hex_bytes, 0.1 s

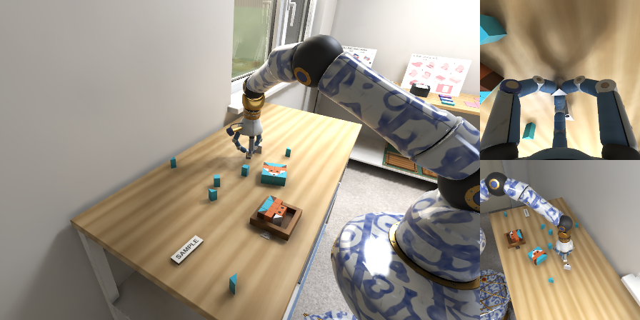R 53 466 811, -2 100 6, -16 -6 99, 11, tips 0 -15 132, 11 5 133, -11 6 133. Base. Camera 489, 3 52 85, 100 -5 0

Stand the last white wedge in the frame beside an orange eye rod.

8008037BF800800800E4E80080080080780E800800800800800800800
